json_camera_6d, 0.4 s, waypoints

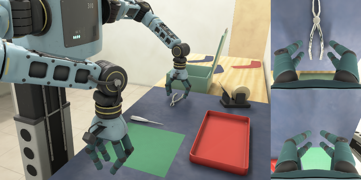R -63 179 608, -1 94 35, -91 -16 38, 21, tips 19 -19 131, 19 19 131, -19 19 131, -19 -19 131. L 214 17 1247, -1 93 36, -91 -15 38, 68, tips 19 42 131, 19 -42 131, -19 -42 131, -19 42 131. Base. Camera 485, 1 -94 -35
{"right": {"position": [-0.063, 0.179, 0.608], "rotation": [-0.412, 0.316, -0.855, -0.911, -0.155, 0.381], "gripper": 0.021, "thumb": [0.019, -0.019, 0.131], "index": [0.019, 0.019, 0.131], "middle": [-0.019, 0.019, 0.131], "ring": [-0.019, -0.019, 0.131]}, "left": {"position": [0.214, 0.017, 1.247], "rotation": [-0.408, 0.322, -0.854, -0.913, -0.154, 0.378], "gripper": 0.068, "thumb": [0.019, 0.042, 0.131], "index": [0.019, -0.042, 0.131], "middle": [-0.019, -0.042, 0.131], "ring": [-0.019, 0.042, 0.131]}, "base": [0.000, 0.000, 0.000]}

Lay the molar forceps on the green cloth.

{"right": {"position": [-0.063, 0.180, 0.608], "rotation": [-0.412, 0.316, -0.855, -0.911, -0.155, 0.381], "gripper": 0.021, "thumb": [0.019, -0.018, 0.131], "index": [0.019, 0.019, 0.131], "middle": [-0.019, 0.019, 0.131], "ring": [-0.019, -0.019, 0.131]}, "left": {"position": [0.213, 0.035, 1.254], "rotation": [-0.410, 0.322, -0.853, -0.912, -0.153, 0.381], "gripper": 0.068, "thumb": [0.019, 0.042, 0.131], "index": [0.019, -0.042, 0.131], "middle": [-0.019, -0.042, 0.131], "ring": [-0.019, 0.042, 0.131]}, "base": [0.000, 0.000, 0.000]}
